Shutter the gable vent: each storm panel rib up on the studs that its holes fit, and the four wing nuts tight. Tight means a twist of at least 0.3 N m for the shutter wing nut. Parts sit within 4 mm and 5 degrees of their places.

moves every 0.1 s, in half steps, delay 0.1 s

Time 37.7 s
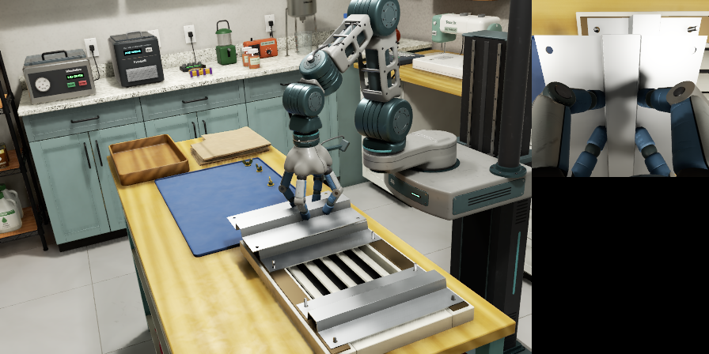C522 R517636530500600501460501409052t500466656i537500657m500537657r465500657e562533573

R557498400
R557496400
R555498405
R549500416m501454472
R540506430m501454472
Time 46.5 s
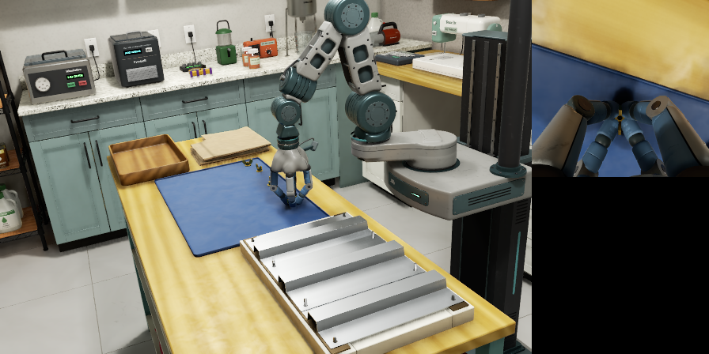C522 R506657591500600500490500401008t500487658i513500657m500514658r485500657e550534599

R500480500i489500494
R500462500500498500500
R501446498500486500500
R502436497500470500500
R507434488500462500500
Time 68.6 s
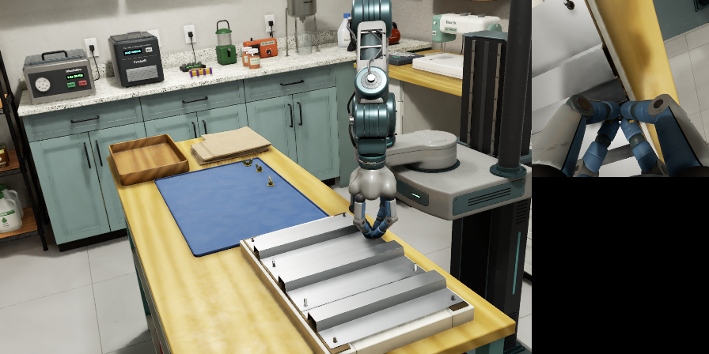C522 R550647519499600500562500421007t500487657i513500656m500513657r485500658e561535573

R499500502500610500500
R499500502500610500500
R499502502500610500500
R499502502500612500500m499488493
R500500503500612500500
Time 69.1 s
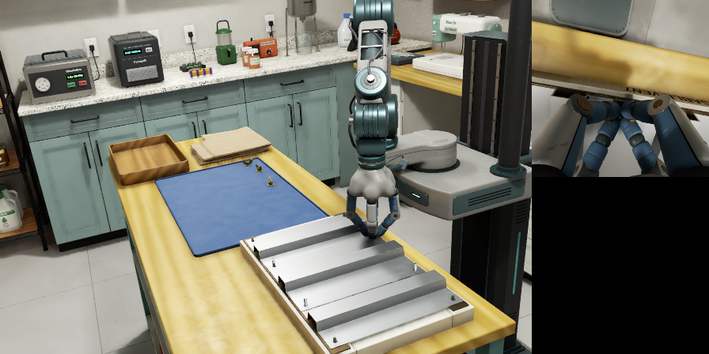C522 R550647519500600500468500405008t500487657i514500657m500513657r486500657e562535572

R500500503500610500500
R500502503500610500500
R500502503500610500500
R500500503501610498500
R500500503501610498500e501498498
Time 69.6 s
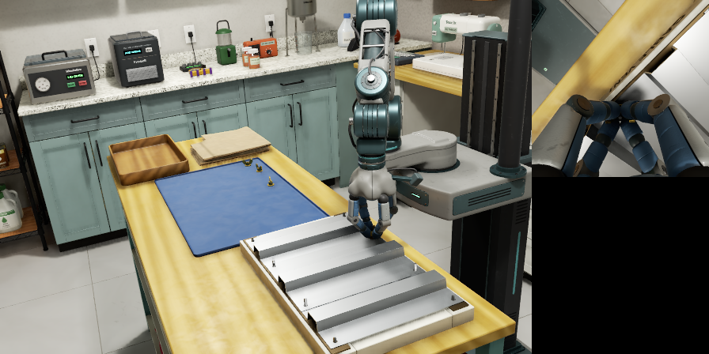C522 R550647519500600500403500476007t500487657i514500657m500513657r486500657e564534571

R500502503500610500500
R500502503500604500500
R500500503500566500500i491500495m499488494
R500500503500526500500m499488494
Rm499488494
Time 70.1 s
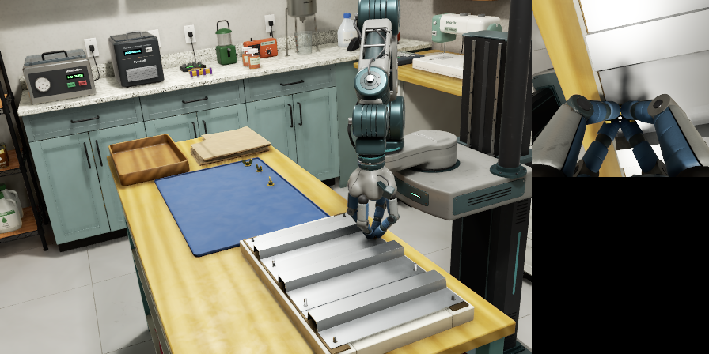C522 R550647519500600500419500559007t500487657i514500657m500513657r486500657e565534570

Rm498488494
Rm498488493
R500490503500492500500t500503498i495500498m499494497r506500497
R500468503500482500500t500501500i500500501m500501500r499500500
R500460503500456500500t500498500i502500500m500502500r498500500
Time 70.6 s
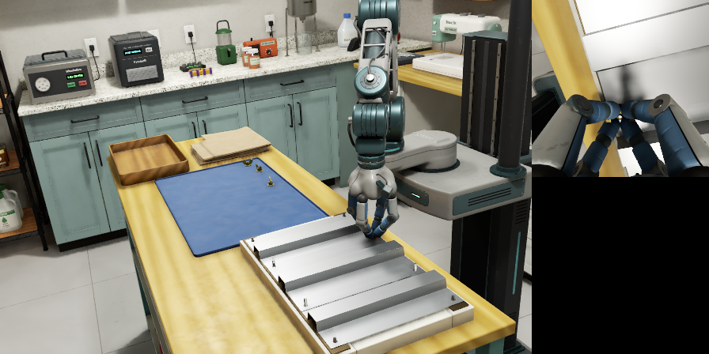C522 R550647519500600500419500559008t500486657i515500657m500513657r486500657e565534571

R502470501500420500500t500496500i504500499m500505500r495500500
R500492500502394501500t500494500m500506500r494500500
R500502497502386501500i504500500m500506500r495500500
R500500500500386500500t500497501i503500501m500504501
R500500500500386500500
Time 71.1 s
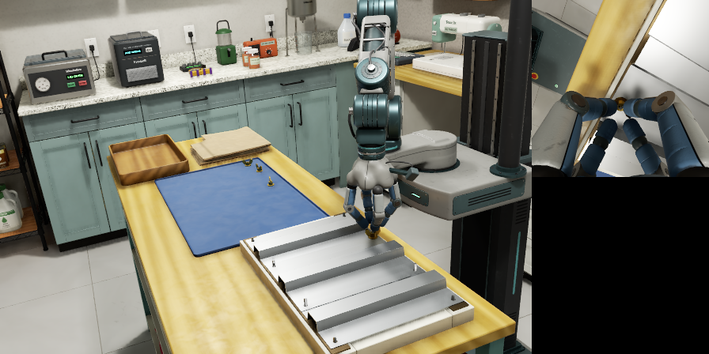C522 R550642519500600500402500482019t500481657i519500657m500519657r481500657e565533575

R500500500500386500500
R500500500500386500500t500499500i501500500
R500500500501386498500
R500500500501386498500
R500500500500386500500
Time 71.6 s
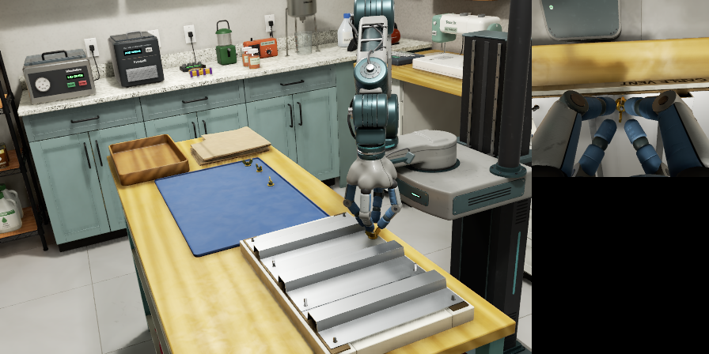C522 R550642519500600500465500406023t500479658i520500657m500521658r480500657e563534576

R500500500500386500500
R500500500500386500500
R500500500500384500500
R500500500499386502500
R500500500500386500500
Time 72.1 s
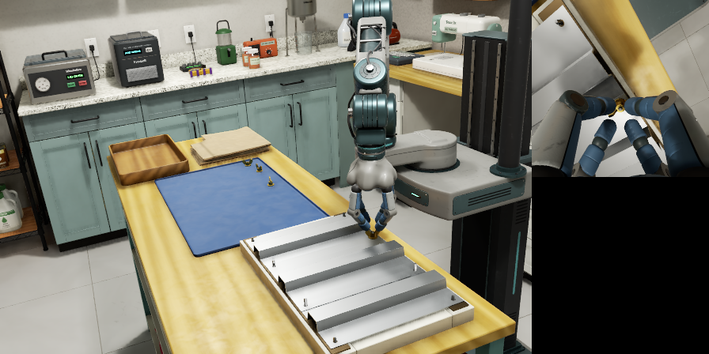C522 R550642519500600500563500422023t500479658i520500657m500521658r480500657e562534576

R500500500500386500500
R500500500500386500500
R500500500500386500500
R500500500500386500500
R500500500500386500500
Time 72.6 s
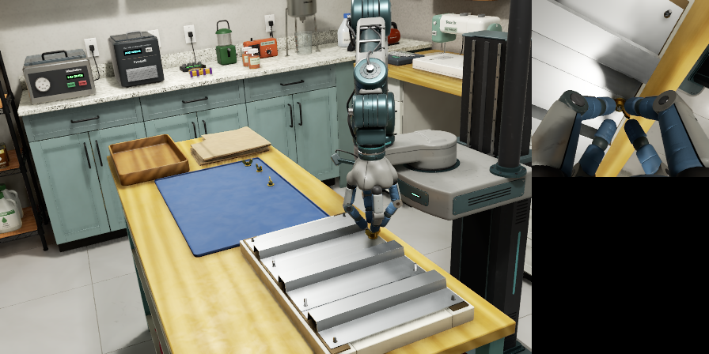C522 R550642519500600500599500514023t500479658i520500657m500521658r480500657e562535576

R500498500500386500500
R499512502500402500500
R499534502500430500500
R500538500500484500500t500506500i496500500m500495500r504500500
R500520500500550500500
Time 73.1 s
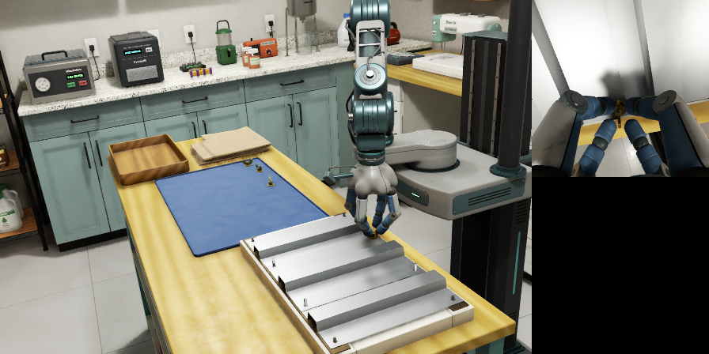C522 R550646519500600501558499581023t500479658i520500657m500521658r480500657e561536575

R500504500497594500500t500506500i496500500m500495500r504500500
R502500501499610502500t500500499i495500500m500494500r504500500
R500500503500612500500m500499499r504500500
R502500501500610500500i495500500r502500500
R500500500500610500500i495500500m500501499r499500500
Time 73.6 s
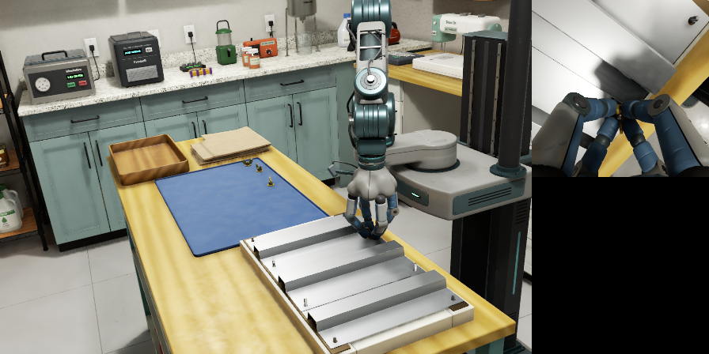C522 R550647519500600500600500510015t500482658i514500657m500516658r484500658e561536573

R500500500500610500500t500502499i499500499m500497499r503500499
R500500500500612500500t500504498i495500497m500492497r508500496e497502500
R500500500500612500500t500507497i490500494m500488495r513500494
R499500502500610500500t500508496i488500493m500487494r513500493
R499500502500610500500t500507497
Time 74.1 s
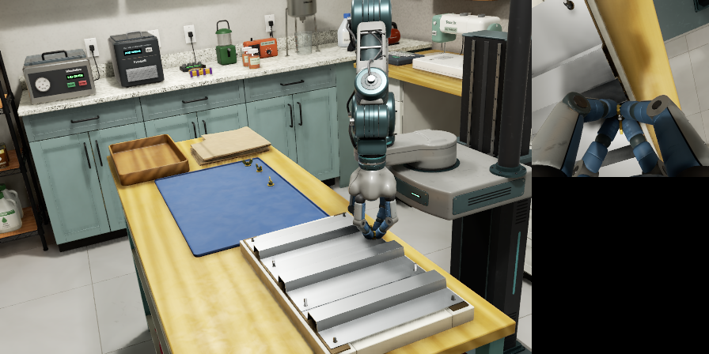C522 R550648519500600500562500421012t500484657i513500657m500514657r486500657e561535573

R499500502500610500500
R499500502498610499500t500505498
R499500502500610500500
R500500503501612498500
R500500503501612498500
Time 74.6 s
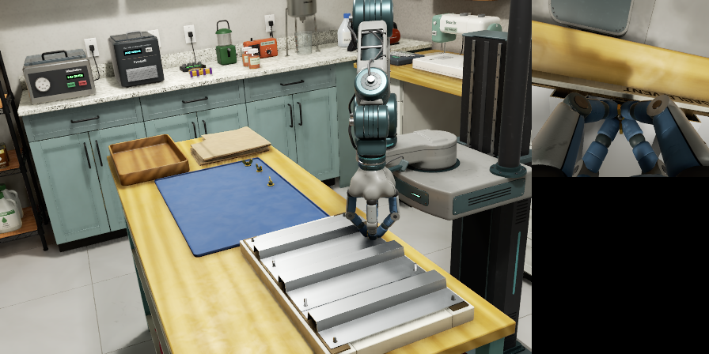C522 R550648519500600500468500405010t500485656i513500657m500514657r486500657e562535572

R500500503500610500500i488500494
R500500503500610500500
R500500503500610500500m500488494
R500500503500610500500
R500500503500610500500
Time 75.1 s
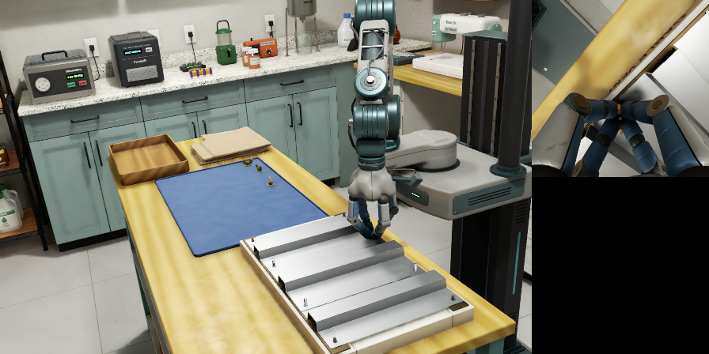C522 R550648519500600500403500476010t500485656i513500657m500513657r486500657e563534571

R500500503500612500500
R500500503500612500500
R500500503500586500500
R500500503500544500500i487500493r511500495
hold
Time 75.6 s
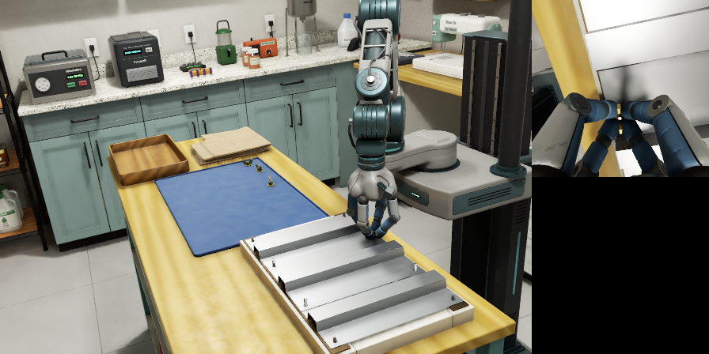C522 R549648519500600500420500559009t500485656i513500657m500513657r486500657e565534570

R502500501
hold
R502496501501496498500t500503498i490500495m500492496r509500496
R502476501501488498500t500501500i497500499m500497499r503500499
R500458503500472500500t500499500i501500500m500501500r499500500
R502462501499438502500t500496500i504500500m500503500r496500500
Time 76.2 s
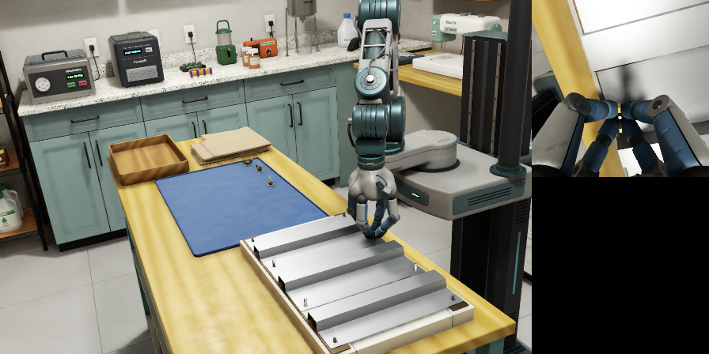C522 R549647519500600500419500559010t500485656i513500657m500513657r486500657e566533571

R500482500500404500500i505500500m500504500r496500500
R498500499501388498500i507500500m500506500r494500500
R500502500501386498500t500498501m500505500
R502500501500386500500r497500500
R500500500500386500500
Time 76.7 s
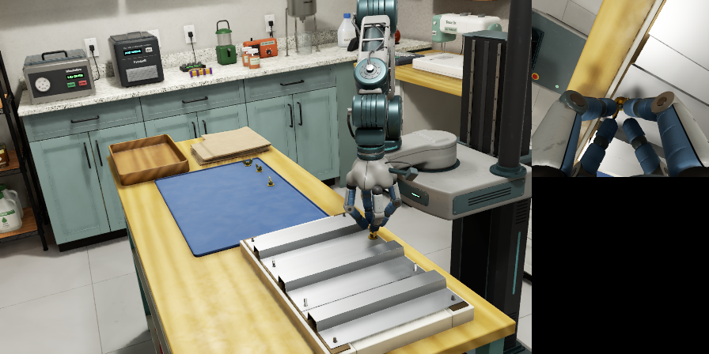C522 R550642519500600500402500483019t500481656i519500657m500518657r481500657e565533575

R498500499500386500500
R500500500500386500500m500501500
R502500501500386500500
R500500500500386500500
R500498500500386500500
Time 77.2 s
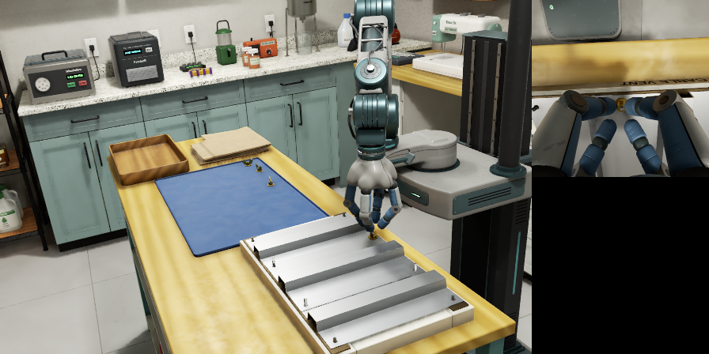C522 R550642519500600500465500406022t500480657i520500657m500521657r480500657e563534576

R500500500500386500500t500499500
R500500500500386500500
R500500500500386500500
R500500500500386500500
R500500500500386500500
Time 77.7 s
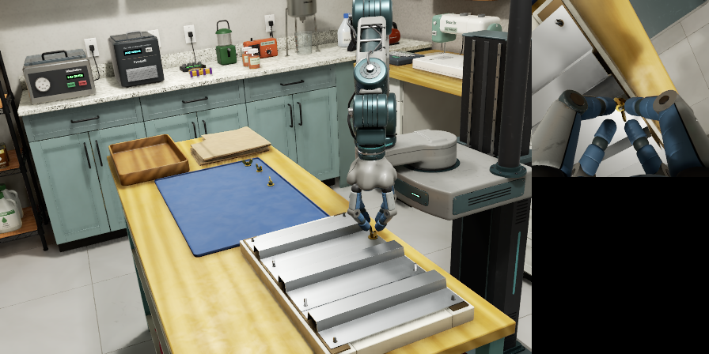C522 R550642519500600500562500422023t500479657i520500657m500521657r480500657e562534576

R500500500500384500500
R500500500500384500500
R500500500500386500500
R500498500500386500500
R500498500499386502500
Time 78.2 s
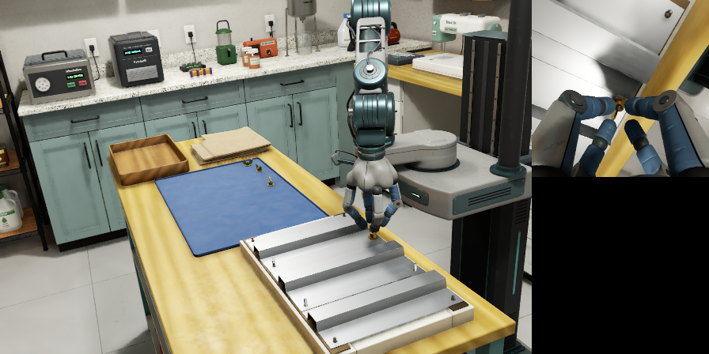C522 R550642519500600500599500514023t500479657i520500657m500521657r480500657e561535576

R500504500499390502500
R499524502500416500500
R500540500500454500500t500505500i496500500m500496500r505500500
R500530500500520500500
R500510500500576500500m500496500
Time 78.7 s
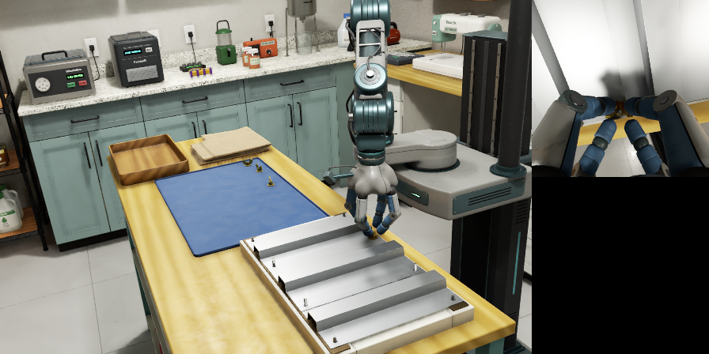C522 R550646519500600500559500581022t500479657i520500657m500520657r480500657e561536574

R500500500500604500500t500505500i496500500m500496500r505500500
R499500502500610500500t500505500i501500500m500496500r500500499e499502504
R500500500500612500500t500505500m500496500r500500499
R500502503500612500500t500499500m500496500
R500502500500610500500t500503498i495500498m500496498r507500497
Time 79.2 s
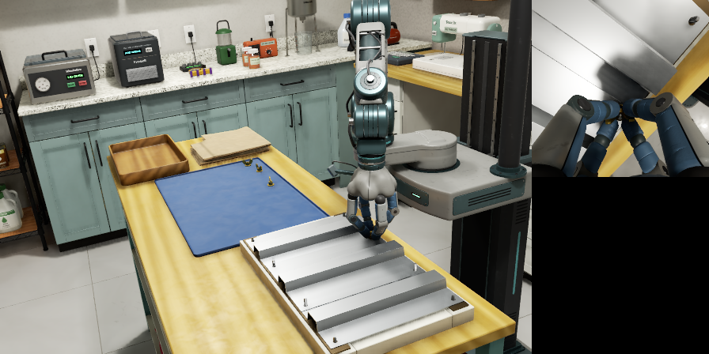C522 R550647519500600500600500510010t500486658i518500657m500515657r482500658e561536573

R500500500500610500500t500509495i487500494m500489494r515500493
R499500502500610500500t500514492i480500490m500482489r521500489
R499500502500610500500t500515492i481500490m500480488r522500488
R500500500500610500500i485500492r520500489
R499500502500612500500t500513493
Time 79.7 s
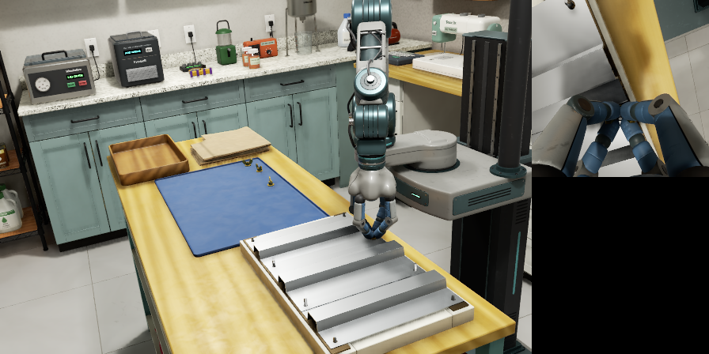C522 R550648519500600500562500422007t500488656i512500655m500513657r486500657e561535573

R499500502500612500500m499480487
R499500502500610500500m499480487
R499500502500610500500
R499500502500610500500
R499502502500612500500
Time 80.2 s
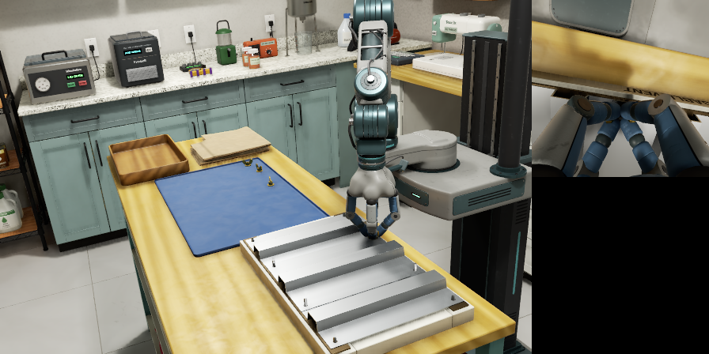C522 R550648519500600500468500405006t500488656i513500656m500513656r486500657e562535572

R499502502500612500500
R499500502500610500500m499481488e500500500
R499500502500610500500m499481488
R500502503500610500500m499481488
R499502502500612500500m499481488
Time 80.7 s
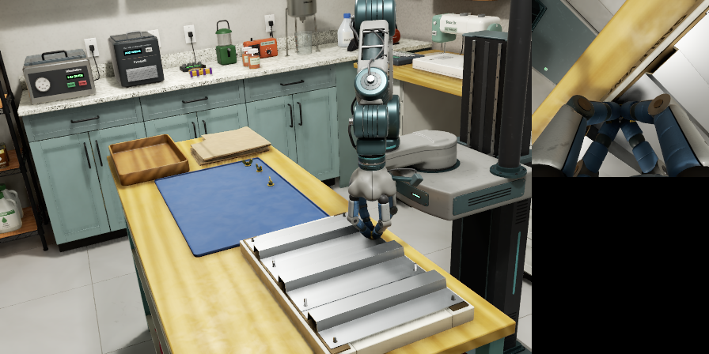C522 R550648519500600500403500476006t500488656i513500656m500513656r486500657e563534571

R499502502500612500500m498481488
R500502503500610500500m498481488
R500502503500604500500m498481489
R499502502500596500500m498481489
R499502502500580500500i484500491m498481489
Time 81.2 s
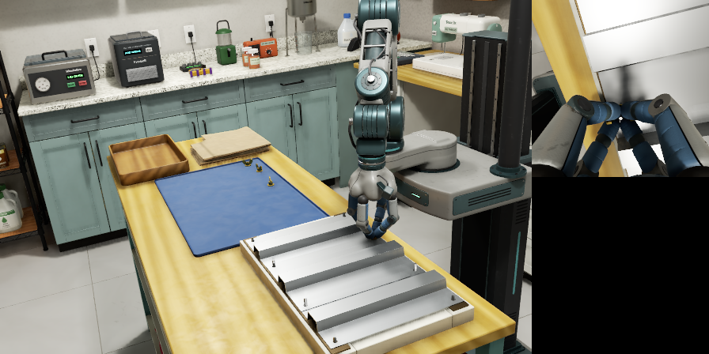C522 R550648519500600500425500566006t500488656i514500656m500512656r486500657e565534570

R500502503500564500500m498481489
R500502503500538500500m498482489
Rm498482489
R500502503501506498500m498482489
Rm498482489
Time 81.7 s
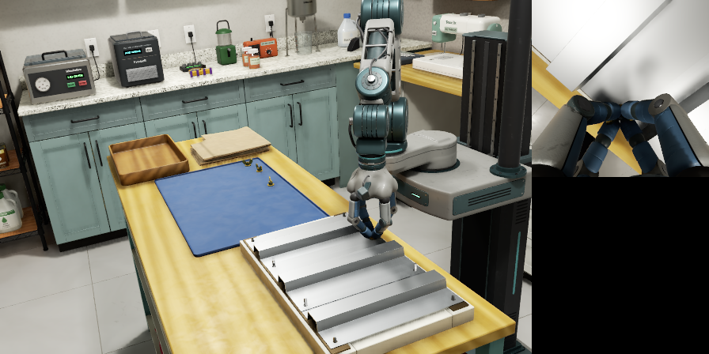C522 R550648519500600499460500592005t500488656i514500656m500512656r486500657e567534570

Rm498482489
R500498503500496500500t500506497i491500496m499491495r510500495
R500494503500480500500t500499500i501500500m500501500r501500500
R500492503500476500500t500498500i502500500m500502500r498500500
R500492503t500496500i504500500m500504500r496500500
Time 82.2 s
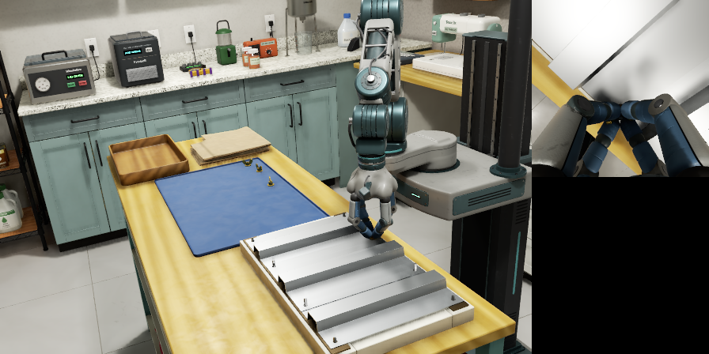C522 R550647519500600500454500589007t500487657i514500657m500513656r485500657e567534570

hold
Ri502500499m500502500r497500500
Ri501500499
R497496500t500497500i503500499m500502500r497500500
R500480500t500496500i504500500m500503501
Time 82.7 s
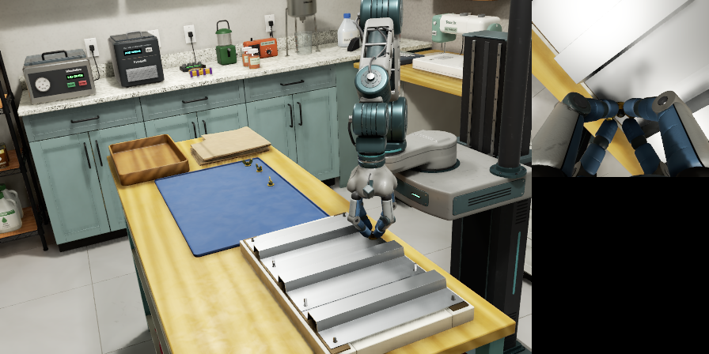C522 R550646519500600500449500586014t500483657i519500656m500517656r481500658e567533571

R498462503500498500500i505500501m500504501
R487454526500486500500t500497501i502500501
R473458553500472500500i499500501
R462474574500464500500m500502501e495500577
R456490585500462500500e483500576
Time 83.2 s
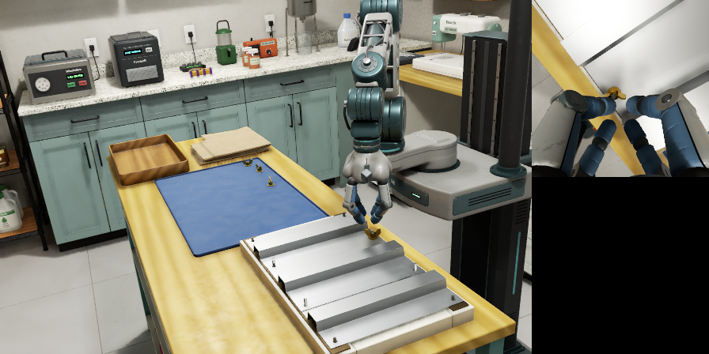C522 R547638525500600499441500581022t500479657i523500657m500520657r479500657e568533581

R453498588503460500500e480500573
R452500590503460500500e485500570
R453500588500460500500e491500567
R453500588500460500500e500498561
R455500589500460500500
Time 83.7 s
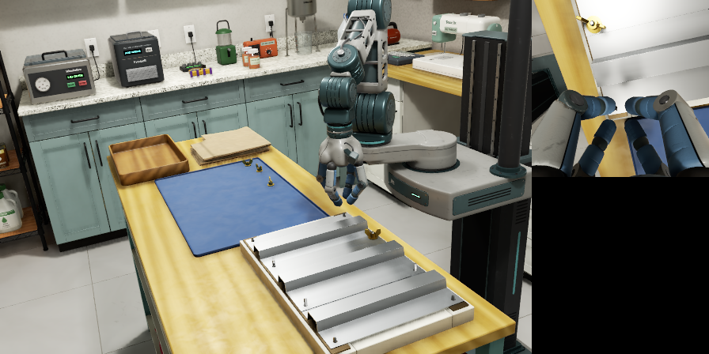C522 R535637547500600500416500555024t500478658i521500657m500521658r479500657e565533601

R455500589500460500500
R453500588500460500500
R453500588502460501500
R453500588502460501500
R453500588502460501500
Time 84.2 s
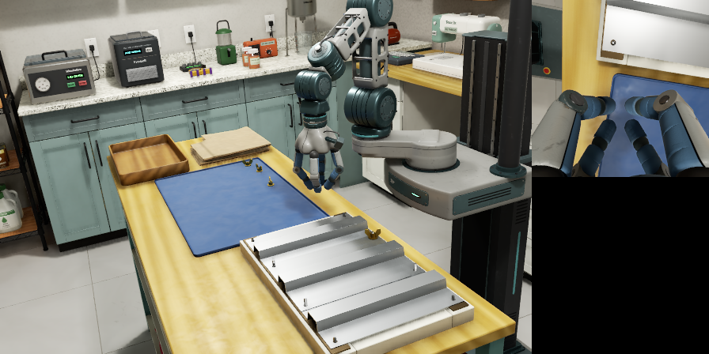C522 R523637571500600499402500522024t500478658i521500657m500521658r479500657e567533613

R453500588503460500500
R453500588503460500500
R453500588500460500500
R453500588500460500500
R455500589502460501500
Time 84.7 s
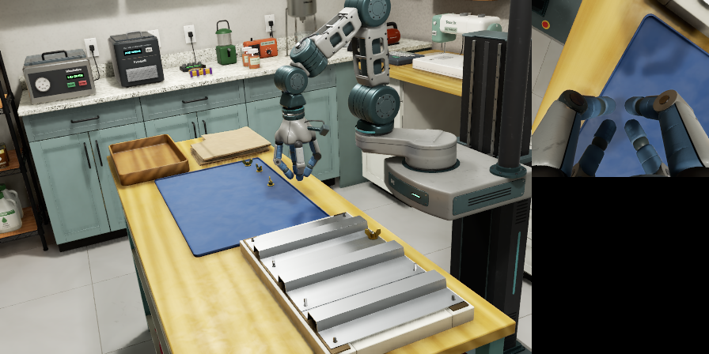C522 R510637594501600500401501486024t500478658i521500657m500521658r479500657e566533618

R454500586502460501500
R453500588502460501500
R453502588502460501500
R454512586500460503500
R459522580499460502500
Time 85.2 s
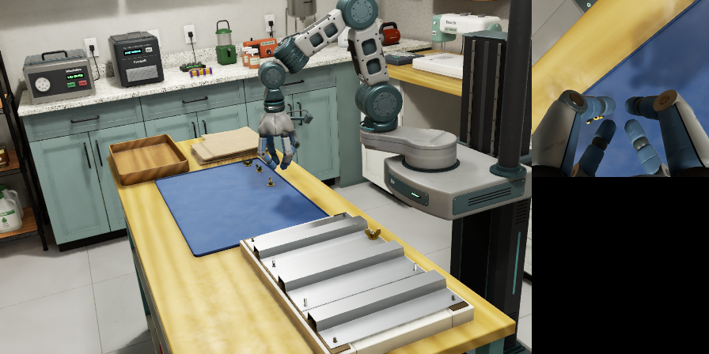C522 R498637617501600500413501451024t500478658i521500657m500521658r479500657e560535624

R469536562500460500500
R479546539502460501500
R489542517502468501500
R496530505502478501500
R500516500
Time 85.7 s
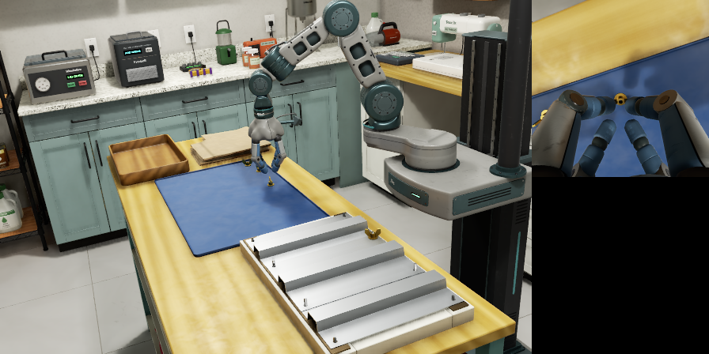C522 R491646631501600499434500425024t500478658i521500657m500521658r479500657e550539629

hold
hold
hold
hold
hold
R498512499500498500500t500502499i497500499m500496499r503500499
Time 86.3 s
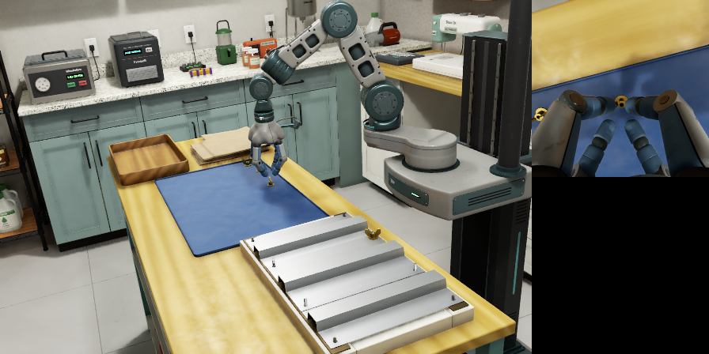C522 R491648631500600500437500422024t500478658i521500657m500521658r479500657e549540629

R498526499t500505498i492500497m500491497r508500497
R501534498500498500500t500502499i498500499m500497499r503500499
R501530498t500504499i495500498m500494498r506500498
R500524500t500502502i499500502m500498502r501500502
R500518500
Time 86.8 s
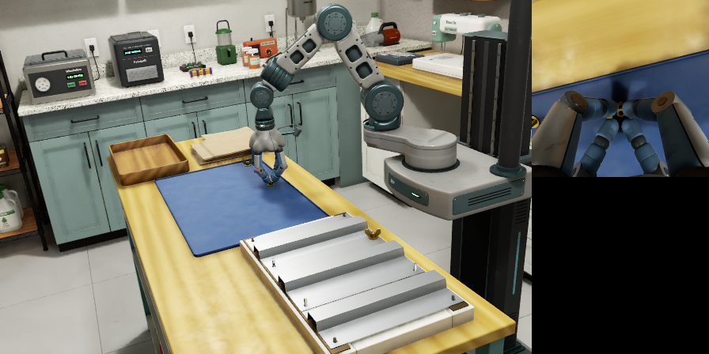C522 R491654631500600500439500421014t500482656i516500656m500515656r484500656e545541629

R500512500t500503501i502500502m500498502r501500502
Rt500506500i504500501m500502501r504500501
Rt500502500m500502500r505500500
Rt500502499i499500500m500499499r501500499
Rt500504497i493500497m500491496r505500496
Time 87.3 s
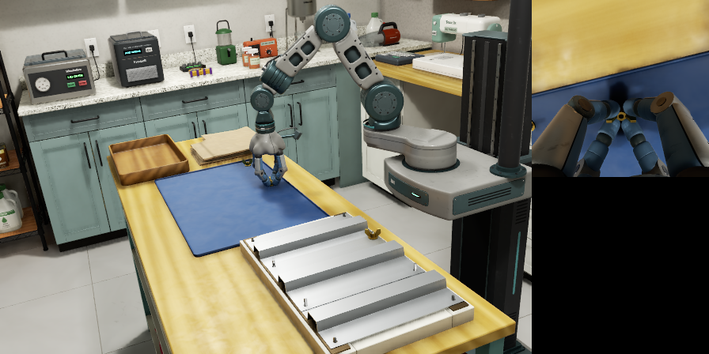C522 R491656631500600500438500421011t500486658i519500658m500516658r486500658e544542629

Rt500507496i488500495m500487495r510500494
R500500500i491500496m500490496r509500495
hold
hold
R500478500m500490495e516496505
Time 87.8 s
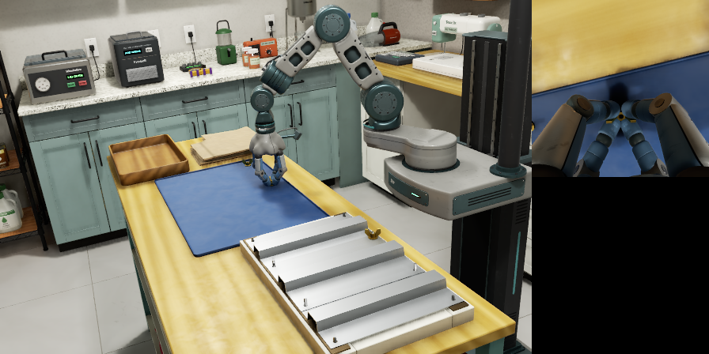C522 R491656631500600500439500421008t500486657i516500657m500514658r487500657e544542629

R500456500500496500500r509500496
R502432497500482500500i492500496
R506420487500468500500t500507497m500489495
R513420467500462500500i490499496m500488494r510500495
R525434449500462500500t500508496i489499495m500487493r511499494
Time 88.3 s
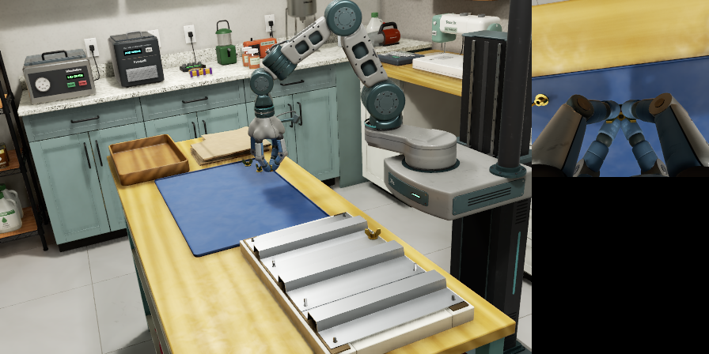C522 R492642629499600500451500413008t500486657i516500657m500513658r487500657e552539629

R535462431501462498500i489499495r511499494
R539484419500462497500i490499495r511499494
R542498416498460499500i489499494r511499494
R542500416498460499500
R542500416500462500500
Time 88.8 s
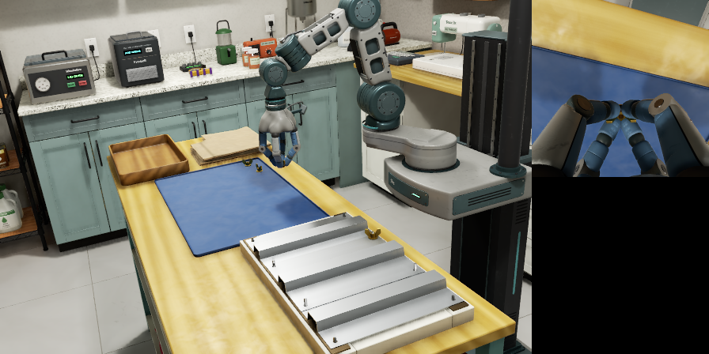C522 R501635610500600500485500401008t500486657i515500657m500513658r487500657e562535625

R540500414500462500500i490499495m499487493r511499494
R542500416498462499500
R542500416498462499500i490499495m499487493r511499494
R542500416500462497500i490499495m499487493r511499494
R542500416500460500500i490499495m499487493r511499494
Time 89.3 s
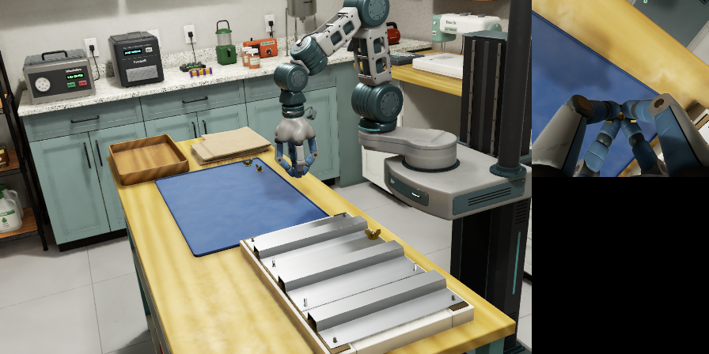C522 R512634588500600500520500402008t500486657i515500657m500513658r488500657e566534620

R542500416500460500500i490498495m499487493r511499494
R540500417498462499500i490498495m499487493r511498494
R542500416498462499500i490498494m499487493r511498494
R542500416500462500500i490498495m499487493r511498495
R542500416500462500500i489498495m499487493r511498495
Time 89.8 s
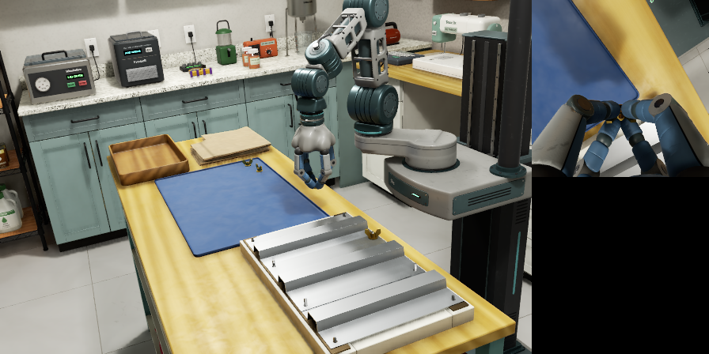C522 R523635565500600500553500415008t500486657i515500657m500513658r488500657e565533613

R540500414498462499500i489498495m499487493r511498494
R542500416498462499500i489498495m499487493r511498494
R542500416500460500500i489498494m499487493r511498494
R542500416500460500500i489498494m499487493r511498494
R542500416498462499500i489498494m499487493r511498494
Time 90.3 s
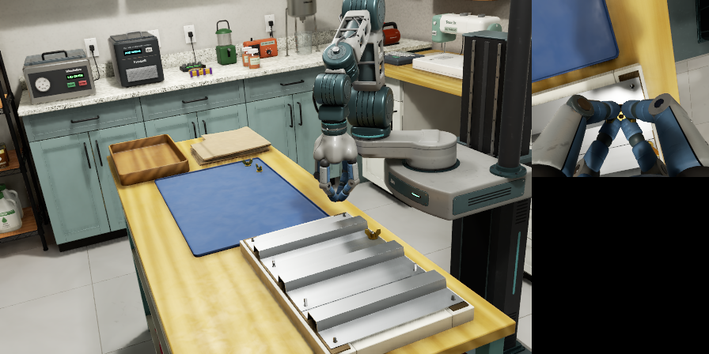C522 R534635543500600501579501439008t500486657i515500657m500513658r488500657e561534601

R540500417498462499500i489498494m499487493r511498494
R540498417500462500500i490498495m499487493r511498494
R542500416500462500500i490498495m499487493r511498494e497514439
R542500416498462499500i490498495m499487493r511498494
R542500418498462499500i490498495m499487493r511498494
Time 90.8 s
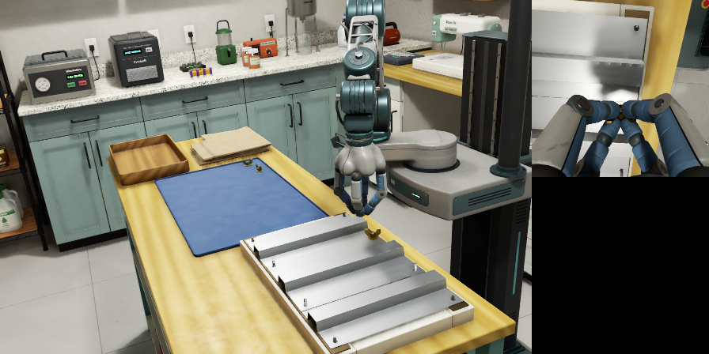C522 R545635521500600501595500470008t500486657i515500657m500513658r488500657e560536585

R542500416497460500500i490498495m499487493r511498494
R543500414499460502500i490498495m499487493r511498494
R540500417499462502500i490498495m499487493r511498494
R542500416498462499500i490497495m499487493r511498494
R540500417498462499500i490497495m499487493r511498494
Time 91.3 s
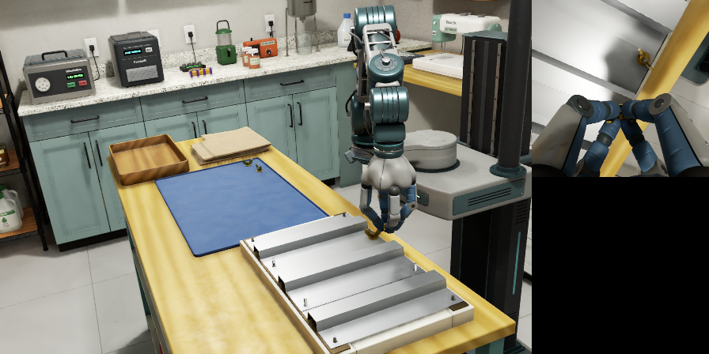C522 R556635499500600500600500505008t500486657i515500657m500513658r488500657e561540566

R537502425500462500500i490497495m499487493r511498494
R531504435499462502500i490497495m499487493r511497494
R520508455497468500500i490497495m498487493r511497494
R511510476498474499500i490497495m498487493r511497494
R505508491t500507497i490497495m498487493r511497494
